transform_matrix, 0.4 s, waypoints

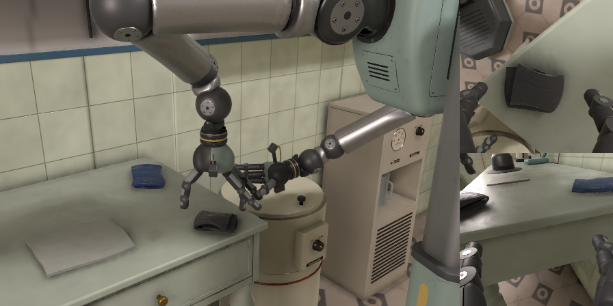R 455 234 856, -6 98 -17, 100 6 0, 126, tips 0 -75 145, 23 100 131, 0 74 147, -23 103 129. L 254 391 925, 0 1 -100, 42 91 1, 116, tips 0 67 145, 23 -100 132, 0 -66 147, -23 -102 129. Camera -634 701 1393, 87 -34 -34, -37 -93 0
right matrix: -0.012 0.998 -0.058 0.455 0.175 0.060 0.983 0.234 0.985 0.001 -0.175 0.856; gripper: 0.126; thumb: 0.000 -0.075 0.145; index: 0.023 0.100 0.131; middle: 0.000 0.074 0.147; ring: -0.023 0.103 0.129
left matrix: -0.908 0.418 0.003 0.254 0.418 0.908 0.008 0.391 0.001 0.008 -1.000 0.925; gripper: 0.116; thumb: 0.000 0.067 0.145; index: 0.023 -0.100 0.132; middle: 0.000 -0.066 0.147; ring: -0.023 -0.102 0.129

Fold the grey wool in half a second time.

right matrix: -0.012 0.998 -0.058 0.455 0.174 0.060 0.983 0.234 0.985 0.002 -0.175 0.856; index: 0.023 0.104 0.127; ring: -0.023 0.102 0.129
left matrix: -0.908 0.418 0.003 0.262 0.418 0.908 0.008 0.388 0.001 0.008 -1.000 0.910; gripper: 0.114; index: 0.023 -0.103 0.128; middle: 0.000 -0.065 0.147
